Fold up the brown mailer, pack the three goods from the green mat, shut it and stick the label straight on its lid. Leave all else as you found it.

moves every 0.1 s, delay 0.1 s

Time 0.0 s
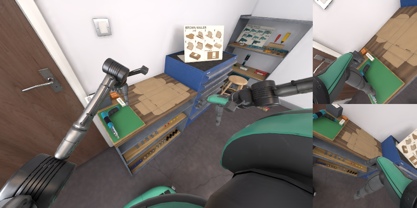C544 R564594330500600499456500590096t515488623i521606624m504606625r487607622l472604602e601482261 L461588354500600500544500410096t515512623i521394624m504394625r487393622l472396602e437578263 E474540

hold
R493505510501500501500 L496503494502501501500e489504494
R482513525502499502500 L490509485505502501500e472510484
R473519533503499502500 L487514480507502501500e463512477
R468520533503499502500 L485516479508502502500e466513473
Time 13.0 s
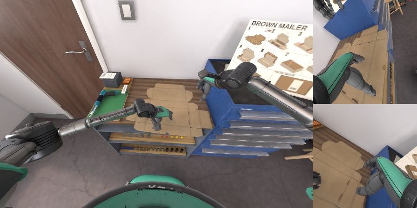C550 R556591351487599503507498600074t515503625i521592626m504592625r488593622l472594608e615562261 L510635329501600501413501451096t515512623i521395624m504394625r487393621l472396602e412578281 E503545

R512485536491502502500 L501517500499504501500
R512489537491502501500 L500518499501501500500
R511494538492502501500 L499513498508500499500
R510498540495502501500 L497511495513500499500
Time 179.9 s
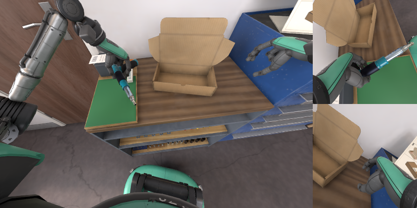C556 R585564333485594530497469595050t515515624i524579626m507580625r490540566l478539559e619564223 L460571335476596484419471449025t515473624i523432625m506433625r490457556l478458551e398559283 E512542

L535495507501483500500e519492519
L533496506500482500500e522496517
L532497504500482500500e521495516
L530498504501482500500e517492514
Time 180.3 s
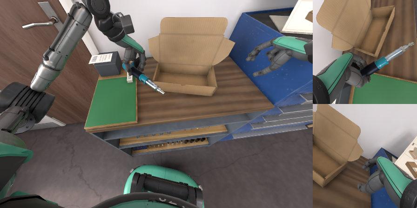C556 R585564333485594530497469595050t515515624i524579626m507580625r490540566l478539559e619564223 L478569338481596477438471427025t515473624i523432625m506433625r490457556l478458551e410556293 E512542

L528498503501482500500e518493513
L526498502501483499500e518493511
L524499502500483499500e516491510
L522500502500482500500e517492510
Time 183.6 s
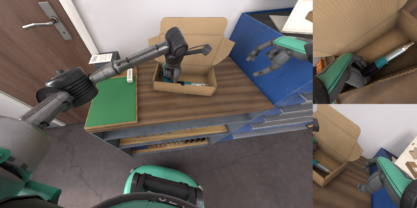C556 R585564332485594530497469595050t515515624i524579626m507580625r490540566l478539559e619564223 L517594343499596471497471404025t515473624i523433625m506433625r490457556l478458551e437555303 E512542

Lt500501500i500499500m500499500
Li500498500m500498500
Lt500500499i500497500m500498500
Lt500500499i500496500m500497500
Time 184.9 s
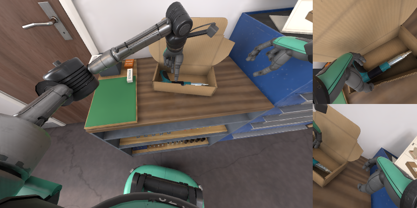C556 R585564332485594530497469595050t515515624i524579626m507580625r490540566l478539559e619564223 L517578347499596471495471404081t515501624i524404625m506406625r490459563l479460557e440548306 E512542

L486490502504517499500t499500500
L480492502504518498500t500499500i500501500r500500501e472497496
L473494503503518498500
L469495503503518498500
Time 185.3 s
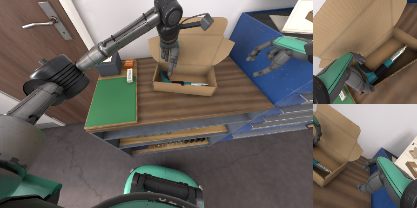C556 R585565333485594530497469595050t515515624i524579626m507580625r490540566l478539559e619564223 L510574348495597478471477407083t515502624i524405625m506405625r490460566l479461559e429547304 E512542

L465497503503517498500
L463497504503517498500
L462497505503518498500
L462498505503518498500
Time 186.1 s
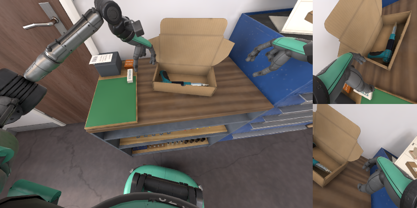C556 R585565333485594530497469595050t515515624i524579626m507580625r490540566l478539559e619564223 L478573355492599492427489433082t515502624i524404625m506405625r490460566l479461560e403548292 E512542

L464501537503515499500e500495502
L467500538503516499500
L476500534504517498500
L486501527504518498500
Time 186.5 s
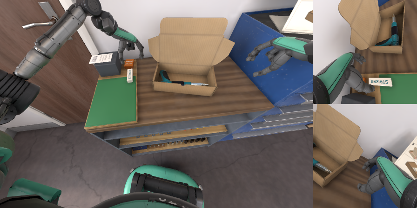C556 R585564332485594530497469595050t515515624i524579626m507580625r490540566l478539559e619564223 L463572371493600498413493451082t515502624i524404625m506405625r490460566l479461560e406546294 E512542

L492503522504518499500
L495505519504518499500
L497508516505517499500
L497511514505517499500
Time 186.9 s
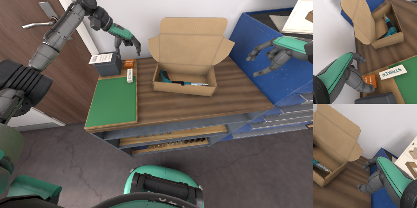C556 R585564332485594530497469595050t515515624i524579626m507580625r490540566l478539559e619564223 L460574381496600505403497476082t515502624i524404625m506405625r490460566l479461560e414545299 E512542

L498513511504518498500
L499513508503517498500
L500508504503510499500
L500502501502504500500
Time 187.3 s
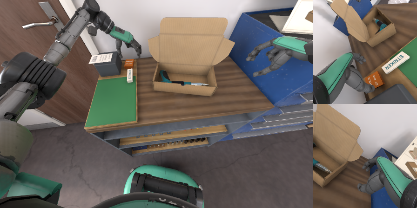C556 R585564332485594530497469595050t515515624i524579626m507580625r490540566l478539559e619564223 L459580385501599511400501500082t515502624i524404625m506405625r490460566l479461560e422543303 E512542

hold
hold
L498507501502499500500
L495516502504499500500
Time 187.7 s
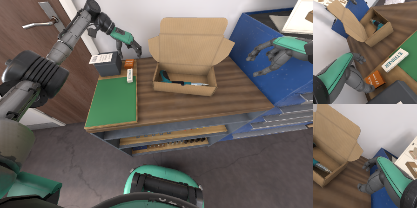C556 R585564332485594530497469595050t515515624i524579626m507580625r490540566l478539559e619564223 L460580385501599512400500501082t515502624i524404625m506405625r490460566l479461560e422544302 E512542

L495519501506499500500
L496518501506499500500
L498515500
L499513500501499500500
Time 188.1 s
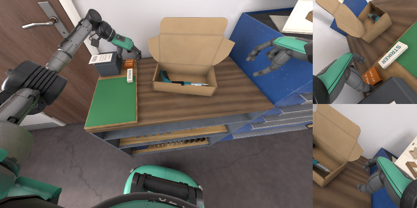C556 R585564332485594530497469595050t515515624i524579626m507580625r490540566l478539559e619564223 L458588386500598520400500500082t515502624i524404625m506405625r490460566l479461560e418550300 E512542

L500511500
L500511500
L500506500
L500502499
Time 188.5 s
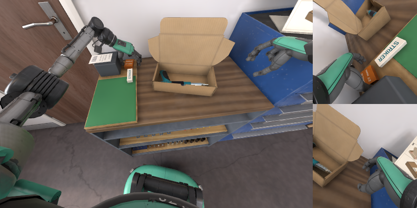C556 R585564332485594530497469595050t515515624i524579626m507580625r490540566l478539559e619564223 L458593386500598520400500499082t515502624i524404625m506405625r490460566l479461560e418551299 E512542

hold
hold
Lt500496500i500504500m500503500
Lt500494500i500506500m500505500
Lt500494500i500506500m500505500
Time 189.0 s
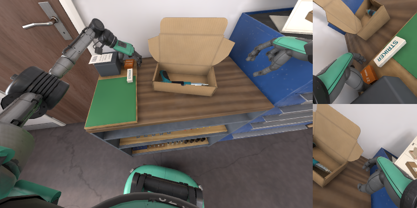C556 R585564332485594530497469595050t515515624i524579626m507580625r490540566l478539559e619564223 L458593386500598520400500499081t515501624i524405625m506405625r490460566l479461560e418552299 E512542

Lt500497500i500506500m500505500
Lt499500500i500506500m500505500
Li500506500m500505500
Li500506500m500505500
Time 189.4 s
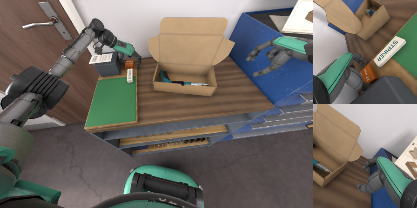C556 R585564332485594530497469595050t515515624i524579626m507580625r490540566l478539559e619564223 L458593386500598520400500499068t515497624i524415625m506413625r490460566l479461560e418552299 E512542

Li500505500m500505500
Li500505500m500505500
Li500505500m500505500
Li500505500m500505500
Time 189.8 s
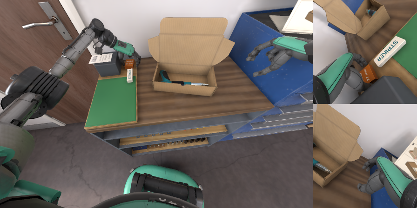C556 R585564332485594530497469595050t515515624i524579626m507580625r490540566l478539559e619564223 L458593386500598520400500499062t514497624i524421625m506419625r490460566l479461560e418552299 E512542

Li500505500m500505500
Li500505500m500505500
Li500505500m501505500
Li500500501m501505500
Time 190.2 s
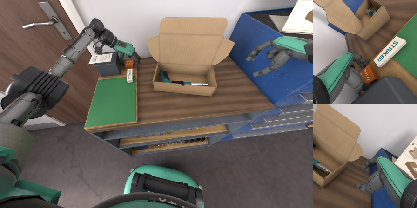C556 R585564332485594530497469595050t515515624i524579626m507580625r490540566l478539559e619564223 L458593386500598520400500499058t514498624i524425625m506425625r490460566l479461560e418552299 E512542

Li500499500m500505500
Li500499500m500505500
Lm500505500
Lm500505500
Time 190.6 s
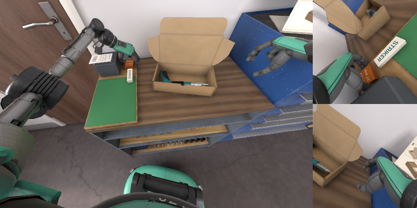C556 R585564332485594530497469595050t515515624i524579626m507580625r490540566l478539559e619564223 L458593386500598520400500499055t514497624i524424626m506432625r490460566l479461560e418552299 E512542

Lm500505500
Lt501495500i500502499m500501499
Lt501488500i500505499m500502498r500500498l500500499
Lt501482500i499508499m500505498r500500497l500500497
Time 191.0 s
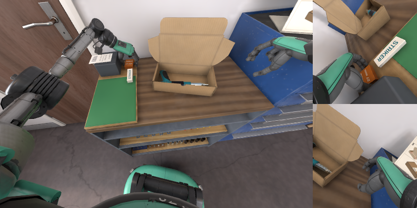C556 R585564332485594530497469595050t515515624i524579626m507580625r490540566l478539559e619564223 L458593386500598520400500499052t515497624i524424625m507434625r490460566l479461560e418552299 E512542

Lt500483500i499509499m499508497l501500497
Lt500484499i499511498m499512496r500500497
Lr500500497l501499497
Lt499485499m500513496
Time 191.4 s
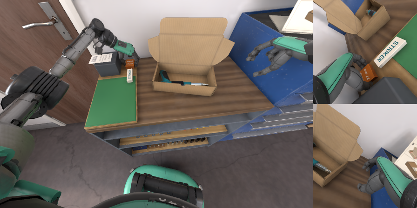C556 R585564332485594530497469595050t515515624i524579626m507580625r490540566l478539559e619564223 L458593386500598520400500499047t516492624i523426625m506433625r490460562l479461556e418552299 E512542

Lr500500497l500500498
Lr500500497l500500498
hold
L499498501t498483499r500499498l500499498
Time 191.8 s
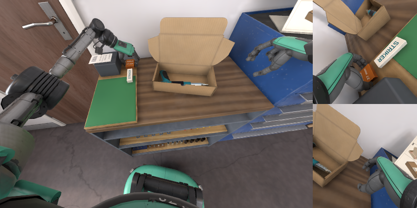C556 R585564332485594530497469595050t515515624i524579626m507580625r490540566l478539559e619564223 L458593386500598520400500499047t516492624i524427625m507433626r491460558l479460553e418552299 E512542

L499496501
L500495500
L500494500m499514495r499499499l500499499
hold
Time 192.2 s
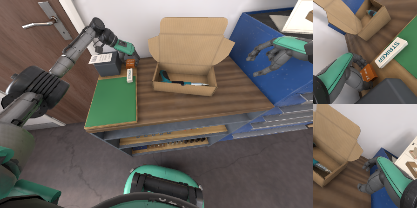C556 R585564332485594530497469595050t515515624i524579626m507580625r490540566l478539559e619564223 L458592386500598520400500499045t515492625i523431624m507433626r490459557l479459552e418551299 E512542

hold
Li500504500r500498499
hold
hold
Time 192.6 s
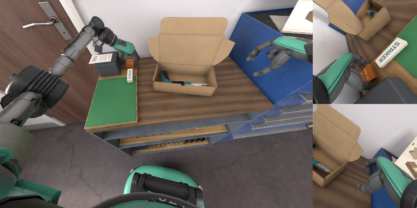C556 R585564332485594530497469595050t515515624i524579626m507580625r490540566l478539559e619564223 L458592386500598520400500499045t515492625i523432625m506433626r490457556l478459551e418551299 E512542

hold
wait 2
L500498500
hold
hold
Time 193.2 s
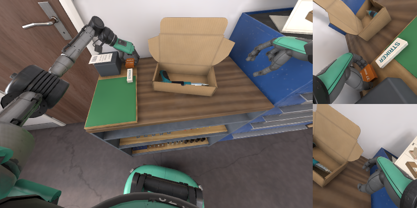C556 R585564332485594530497469595050t515515624i524579626m507580625r490540566l478539559e619564223 L458591387500598520400500499045t515492625i523432625m506433626r490457556l478459551e418551299 E512542

hold
L501488499
L502476497e494490500
R500499499 L505467493
L507465485500501500500
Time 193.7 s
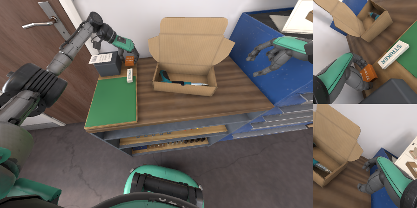C556 R585564332485594530497469595050t515515624i524579626m507580625r490540566l478539559e619564223 L459585386500598520400500499045t515492625i523432625m506433626r490457556l478459551e416548299 E512542

L504471471500504500500
L502479457500506500500
L508487451500506500500
L519491452499505499500e475503482
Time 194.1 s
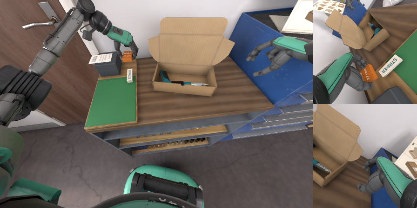C556 R585564332485594530497469595050t515515624i524579626m507580625r490540566l478539559e619564223 L461574372501598521400500505045t514492625i523432625m506433626r490457556l478459551e404549292 E512542

L531494458499504499500e486501489
L539496464499503500500
L545497471499503500500
L549499478499503499500
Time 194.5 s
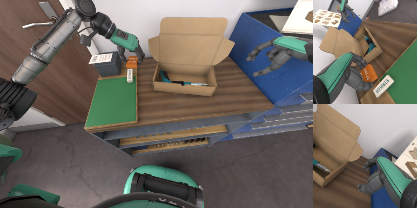C556 R585564332485594530497469595050t515515624i524579626m507580625r490540566l478539559e619564223 L475572355502598521401499510045t514492625i523432625m506433626r490457556l478459551e402550290 E512542

L552501487500504499500
L553503495500505500500
L553504500500504500500
L553505502500504500500e538500517
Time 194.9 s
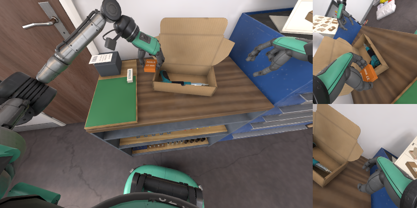C556 R585564332485594530497469595050t515515624i524579626m507580625r490540566l478539559e619564223 L498573350503598520401500516045t514492625i523432625m506433626r490457556l478459551e416553298 E512542

L550506503501504500500e538498515
L547507505501503499500e538499512
L541508508
L535508509
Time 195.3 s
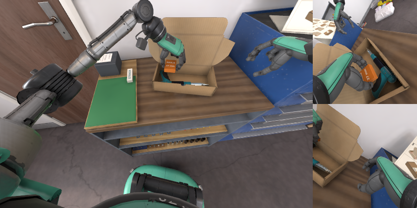C556 R585564332485594530497469595050t515515624i524579626m507580625r490540566l478539559e619564223 L519576352504598519402500521045t514492625i523432625m506433626r490457556l478459551e432552303 E512542

L520504506
L506501502
hold
hold
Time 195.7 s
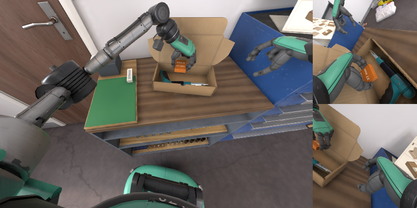C556 R585564332485594530497469595050t515515624i524579626m507580625r490540566l478539559e619564223 L526578354504598520402500521045t514492625i523432625m506433626r490457556l478459551e437552304 E512542

hold
hold
L501509499
L502519499
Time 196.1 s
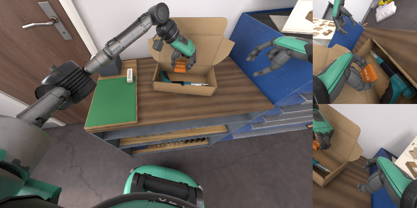C556 R585564332485594530497469595050t515515624i524579626m507580625r490540566l478539559e619564223 L526579354505598520402501521045t514492625i523432625m506433626r490457556l478459551e437552304 E512542

L501525499500501500500
L500525499
L500523499
L500519500
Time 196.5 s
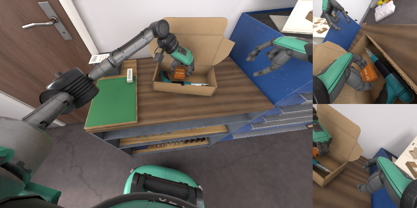C556 R585564332485594530497469595050t515515624i524579626m507580625r490540566l478539559e619564223 L527590354505598520402500522045t514492625i523432625m506433626r490457556l478459551e437557302 E512542

L500516500
L500512499
L500506499
hold
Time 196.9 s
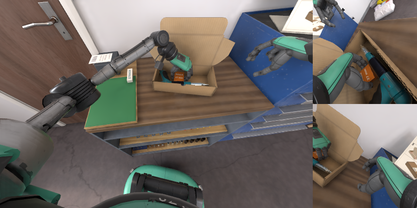C556 R585564332485594530497469595050t515515624i524579626m507580625r490540566l478539559e619564223 L527595354505598520402501522045t514492625i523432625m506433626r490457556l478459551e437559301 E512542

hold
Lt499491500i500501500m500507498
Lt500501500i500501500m500501500
Li500499500m500499500
Lt500501500i500498500m500498500
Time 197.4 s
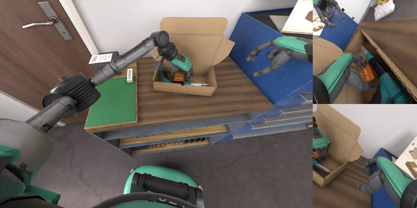C556 R585564332485594530497469595050t515515624i524579626m507580625r490540566l478539559e619564223 L527595354505598520402501522047t514494625i523432625m506433627r490457556l478459551e437559301 E512542

Lt500501500i500497500m500498500
L500500500t500502500i500496500m500497500
Lt500502500i500496500
Lt500501500i500496501
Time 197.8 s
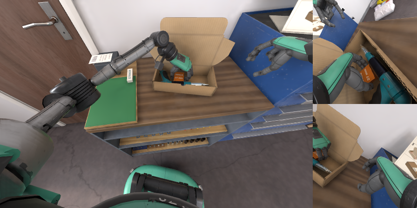C556 R585564332485594530497469595050t515515624i524579626m507580625r490540566l478539559e619564223 L527595354505598520402501522052t514496625i523429625m506430627r490457556l478459551e437559301 E512542

Lt500499500
Lt500497500i500497500
Lt500496500
Lt500495500
hold
Lt500496500
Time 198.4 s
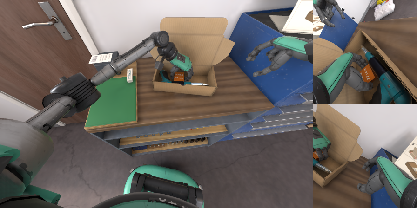C556 R585564332485594530497469595050t515515624i524579626m507580625r490540566l478539559e619564223 L527595354505598520402501522051t515493625i523426625m506429627r490457556l478459551e437559301 E512542

hold
L500498499t500498500i501497500m500498499
L500485498t500497500i501491501m500493499r500501502l501502503
L499470498t500496500i500493501m500489499r500502506l500502505e497486505
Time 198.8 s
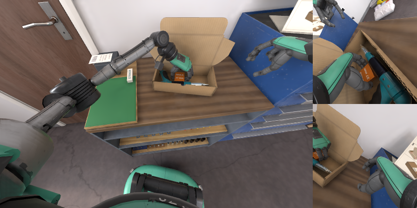C556 R585564332485594530497469595050t515515624i524579626m507580625r490540566l478539559e619564223 L527594354505598520402500522051t515491625i524424625m506427626r490457556l478459551e437559302 E512542

L499462496t500496500m500492500r500501504
L497463495500499500500i499500500m500497500r500503504
L485469494499497501500t500499500i500501500r500502504l501500502
L472476493498495501500
